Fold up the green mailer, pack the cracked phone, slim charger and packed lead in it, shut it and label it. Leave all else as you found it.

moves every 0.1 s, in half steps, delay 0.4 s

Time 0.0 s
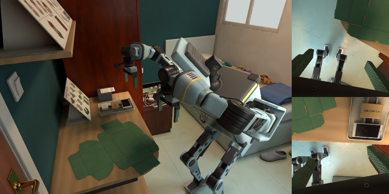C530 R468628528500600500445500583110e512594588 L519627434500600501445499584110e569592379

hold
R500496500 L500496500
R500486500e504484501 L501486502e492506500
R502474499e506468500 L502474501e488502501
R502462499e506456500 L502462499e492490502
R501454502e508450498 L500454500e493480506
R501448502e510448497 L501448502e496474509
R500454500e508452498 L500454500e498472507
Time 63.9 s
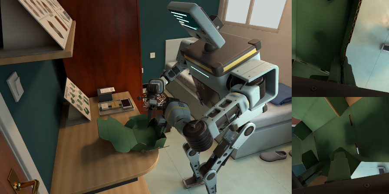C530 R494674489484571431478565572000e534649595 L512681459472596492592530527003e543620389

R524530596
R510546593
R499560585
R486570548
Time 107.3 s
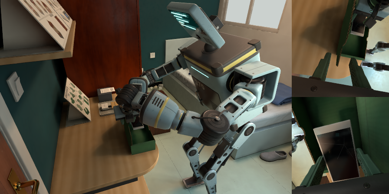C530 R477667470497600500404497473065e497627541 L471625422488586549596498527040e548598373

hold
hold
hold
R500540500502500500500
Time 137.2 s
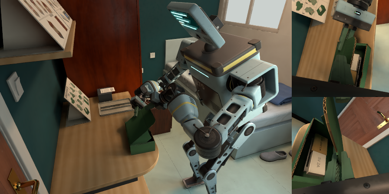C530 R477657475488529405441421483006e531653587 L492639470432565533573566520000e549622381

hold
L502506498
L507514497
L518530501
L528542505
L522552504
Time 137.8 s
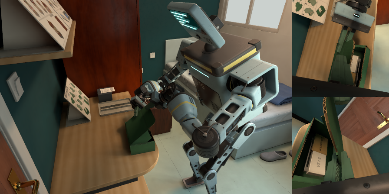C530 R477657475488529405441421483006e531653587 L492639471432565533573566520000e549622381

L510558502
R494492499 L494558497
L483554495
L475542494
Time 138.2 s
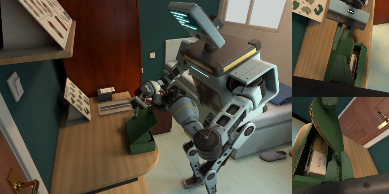C530 R477658475488530405441421482006e532653587 L495645471431565533572566520000e552626381

L473532493
L475524494
L481518495
L487512496
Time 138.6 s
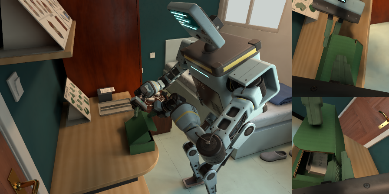C530 R477659475488530405442421482007e531653587 L494655471431564533572567520000e555631381

hold
hold
hold
R508504499496498510500 L496518497
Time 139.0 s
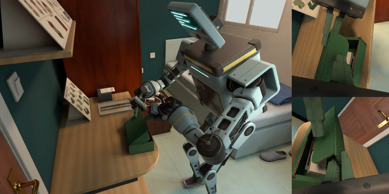C530 R476658475487530406441421483006e531653587 L489659470431565533572566520000e555632381

R514510500494498521500 L498530498
R516516503494498525500 L502534498
R514516502494498525500 L504528499
R512518502494498521500 L504522499
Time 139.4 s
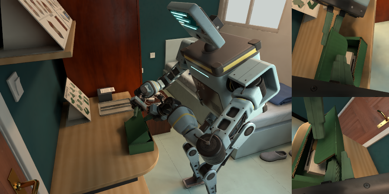C530 R476658475487530405442420483006e531653587 L489659470431565533572566520000e555632381

R512516502495498519500 L504518499
R508512499498498512500 L504506499
R506508499 L509492497
L516460493e494478487
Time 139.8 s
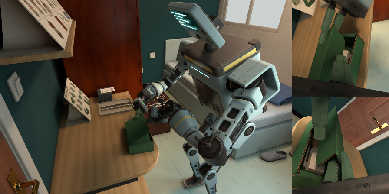C530 R478661475482522404458410487006e537656587 L490665470432565533573566520000e557635382

L517432485
R506506501 L488426476
L460448473
R502506500500498500500 L449492477
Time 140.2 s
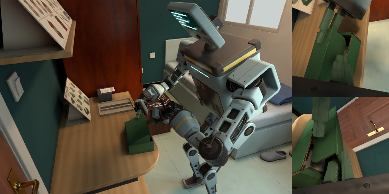C530 R479662475480519404464407489006e540658587 L493666470432566533573565520000e558636382

L456534484
L475534492
L492510499
hold
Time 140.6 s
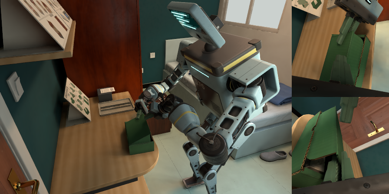C530 R479662475481519404464407489006e540658587 L489653465432565533572566520000e556628377

L500502500
R502502502500500500512
L502500500
R501500506 L504500501
R506494534
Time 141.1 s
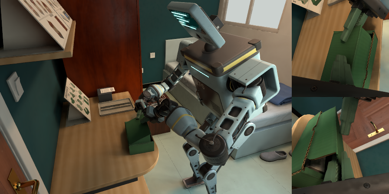C530 R479663475481519404465407489006e540658587 L484658464432565533572566520000e556629378

R513486567 L502500500
R517478586
R517474590502500500520 L502504500
R501476577511508498500 L506516501
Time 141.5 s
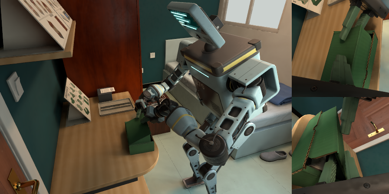C530 R480663477481519404465407489019e540658587 L485658464431565533572566520000e556629378

R485478564521518498500 L510530504
R476480559523522498500 L510540504
R473482560523522498500 L508540501
R471486562523524496500 L506536501
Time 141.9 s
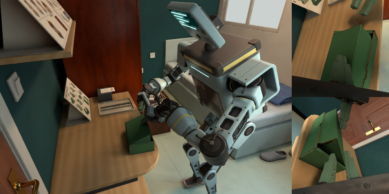C530 R483658495480521404465407487025e547651601 L485658464431565533572566520000e557629378

R469492562525524496500 L502526500
R467498563525522496500 L502516500
R465498563525522498500 L500506500
R465500563525524498500 L500504500
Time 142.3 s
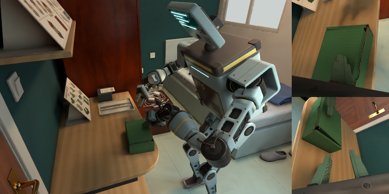C530 R477654508465537414460411478038e545636615 L487666464431565533572566520000e559633378

R467500563525524496500 L500500500
R467500563523522496500 L501484496
R464498565525522496500 L500470490500500498500e490474488
R466498565525524496500 L484468477500500490500e483458483
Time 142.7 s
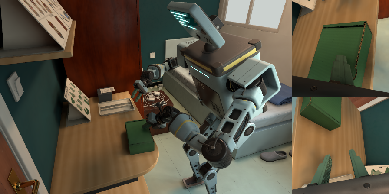C530 R470653522452553430454417469038e545627620 L487669464431565533572566520000e561635379

R468498566522524500500 L469478466499500480500
R467504563515526509500e512506502 L468484464499500471500
R467508563505528517500e531530497 L473486467500500467500
R469510564500528522500e542542493 L477486472500500467500
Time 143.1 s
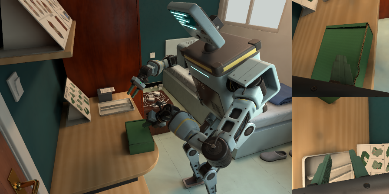C530 R462653536443565450446424463038e544622622 L487665463433566533573565520000e560632377

R469508564500528524500e545552486 L477486472500500465500
R469508564502528523500e543560477 L475486469500500465500
R469510564502530523500e540564470 L475486469498500465500
R469510564500530522500e536564466 L477488470498500465500
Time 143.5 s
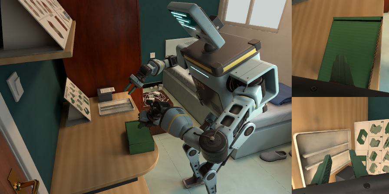C530 R455654550430563467445423468038e547623623 L480661455448579533585548520000e554622375

R471508564500528524500 L479486470500500465500
R471508564502528525500 L479484470500500465500
R471508564500528524500 L480484472499500469500
R471506562500528522500 L487490483499500482500
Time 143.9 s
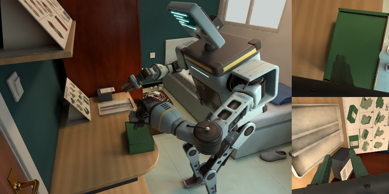C530 R448655564415550484453414479038e556635619 L475658449470590533595524520000e548614378

R473506562500530522500
R475506563500530524500
R478508557500526522500 L502502500500500500500
R486506534502516513500 L500502500
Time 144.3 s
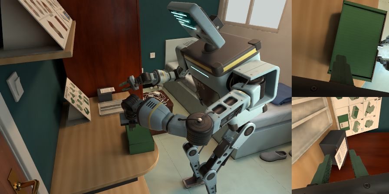C530 R441657578406534503466407488038e562648609 L471655443492594533598501520000e541609384

R494502511501506504500
R500498502
hold
R496504499
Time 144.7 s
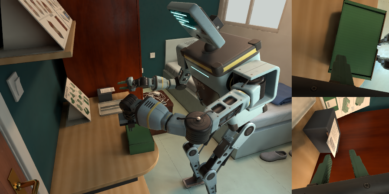C530 R435659591404519522479402494038e563660595 L471655442493594533598500520000e540608385

R474528499
R451552500
R444546505
R450524508
R460508509
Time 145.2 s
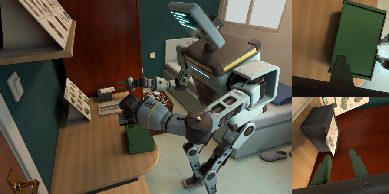C530 R435659591404518523480402493038e563661592 L471655442493594533598500520000e540608385

R468504509
R483502505498502500500
hold
R500500500500500500500
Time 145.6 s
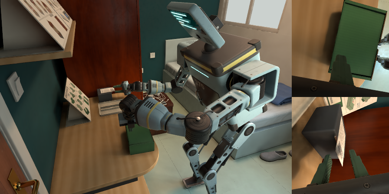C530 R424667592404518523480402494038e554663587 L471655442493594533598500520000e540608385

R500500500500500500462
R500500500500500500500
hold
hold
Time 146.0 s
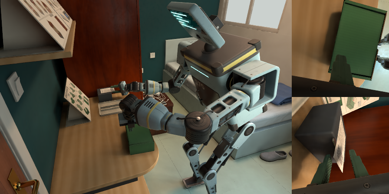C530 R419668593405518524480402495038e549662586 L471655442493594533598500520000e540608385

hold
hold
hold
hold
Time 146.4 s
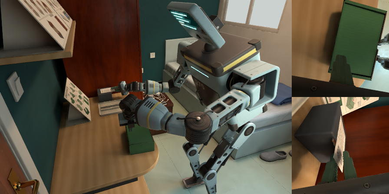C530 R419667593405518524480402494006e549662586 L471655442493594533598500520000e540608385

hold
hold
R500496500
hold
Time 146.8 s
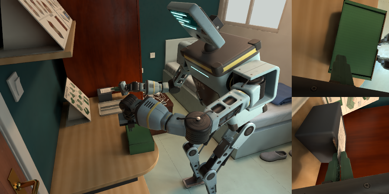C530 R419668593405518524480402495004e549662586 L471655442493594533598500520000e540608385

hold
Re499504494
Re501508484
Re500510478
R500492500
R498482498
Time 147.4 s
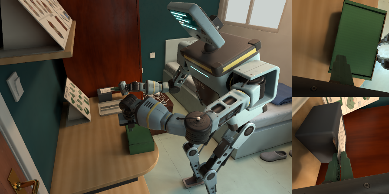C530 R419668593405518524480402495004e549662586 L471655442493594533598500520000e540608385

R496466497
R497442495
R505424485
R518418456
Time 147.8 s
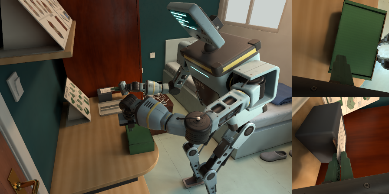C530 R419668593405519524480402495004e550664583 L470655442493594533598500520000e540608385

R532424431
R544444412498502510500
R555466406
R559492405
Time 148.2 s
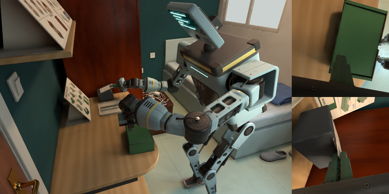C530 R420657589406522525476403494007e547661587 L470655443493594533598500520000e540608385

R559514409500502502500
R558514411
R560510411500502500500e548524423
R560508411
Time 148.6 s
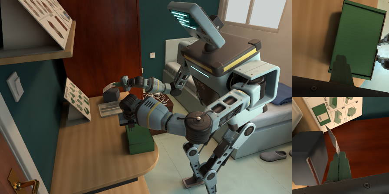C530 R431649570405518525480402495000e553667576 L471655442493594533598500520000e540608385

R558508411500502500500
R556506410
R554506410500502500500
R551504407
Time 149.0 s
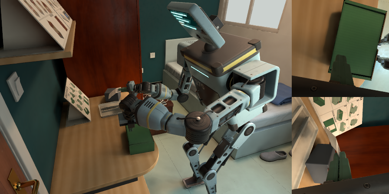C530 R443651553405518527480402495000e561671564 L471655442493594533598500520000e540608385

R549504407500502500500e534496443
R547504405e516496464
R543504402500502500500e497498483
R541504404e479500492
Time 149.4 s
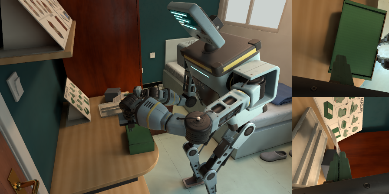C530 R455652534406518528480402495000e572673549 L471655442493594533598500520000e540608385

R541504404500502500500e474500487
R541504404500502500500e472498477
R542502402e465496469
R542502402e455494470
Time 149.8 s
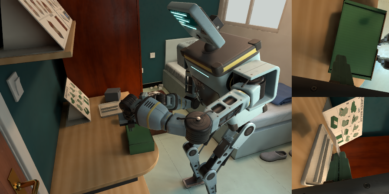C530 R466653513406518529480402495000e576672540 L471655442493594533598500520000e540608385

R541504404500502500500e445490466
R541504404e440484459
R538504409e443478454
R532502420e449476455
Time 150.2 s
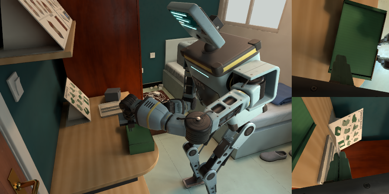C530 R476654491406518530480402496000e569672535 L471655442493594533598500520000e540608385

R525502439500502498500e460478461
R513502470e480488476
R503500492
R500500500
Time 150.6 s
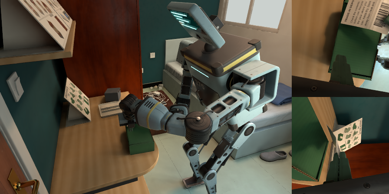C530 R485655471407517532480402496000e558669526 L471655442493594533598500520000e540608385

hold
hold
hold
R500504500
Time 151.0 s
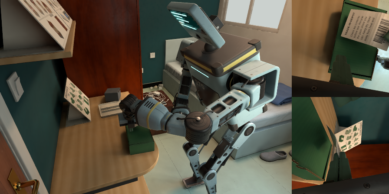C530 R487655465407518533480402496000e552666521 L471655442493594533598500520000e540608385

hold
hold
hold
R497518495500488500500 L498504522
R495534491500478500500 L498508544
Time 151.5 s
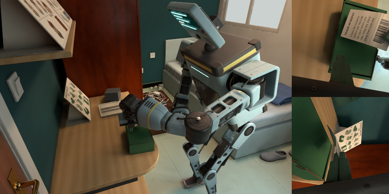C530 R487655465407518532480402496000e553666521 L471655442493594533598500520000e540608385

R501534494500484500500 L497512554
R504526499 L495514550
R508524499 L496522546
R508522501 L497528542e489508529
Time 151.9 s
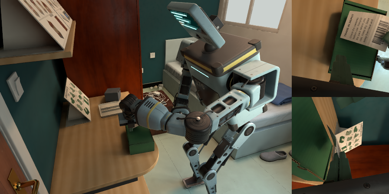C530 R487657465406518529480402495000e553666522 L470655444493594534598500520000e540608386

R506514501 L500536536e492510525
L499540528
R500500500 L501538516
L501530504
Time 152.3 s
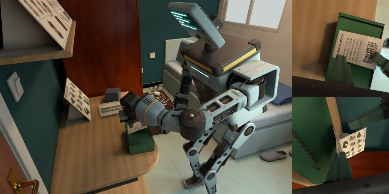C530 R488663464404518523480402493000e554668526 L470659455493594533598500520000e536610394

L500524498
L500522500
L498516500
hold
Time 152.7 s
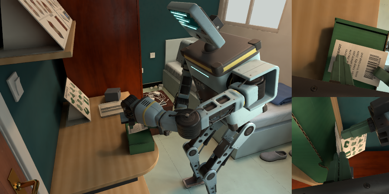C530 R488665464404518523480402493000e555668527 L469667461493594533598500520000e535614399

hold
R500500500500500500513
hold
hold
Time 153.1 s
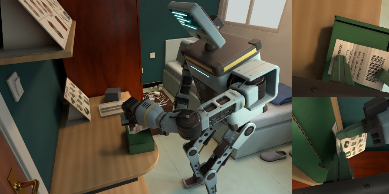C530 R488665465404518523480402493000e554668527 L469669461493594534598500520000e536615399

hold
R509498506
R526494517
R535488543
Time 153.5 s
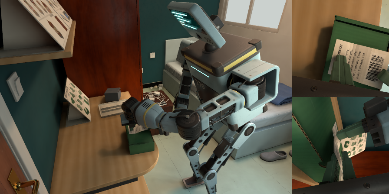C530 R488665465404518523480402494013e555668527 L469669461493594534598500520000e536615399

R530484574500500500503e540520564
R512482595503500496500e537520580 L500508498
R497478599510498488500e517512578 L504494501
R485478597518498481500e500504571 L520486503
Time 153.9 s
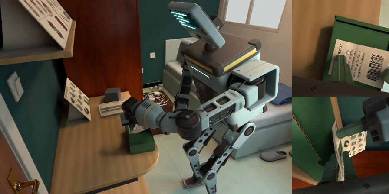C530 R491665466404518522480402494013e556669529 L469669461493594534598500520000e536615399

R482480592521496475500e498500560 L547480508
R476484589523496472525e502498549 L554492507
R466488588525496472500e510498536 L533510506
R457494584523496472518e506498525 L512522502
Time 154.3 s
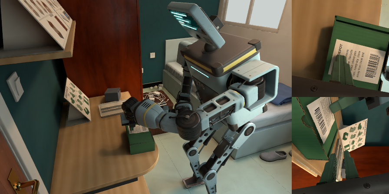C530 R494661485405522522476404490016e562673544 L470669461493594533598500520000e536615398

R449502581523494472500e483496527 L504526501
R444504578525494472506 L500518500
R440506575523496472500 L500514500
R439508573523496472507 L502506500
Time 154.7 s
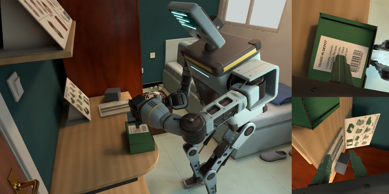C530 R487657507411538524456415471047e562672557 L479668463493594533598500520000e539616393

R437510572524494470500 L504492501
R439508573523494472507 L522482504
R441506573523494472500 L547478510
R443506573523496472507 L551494509
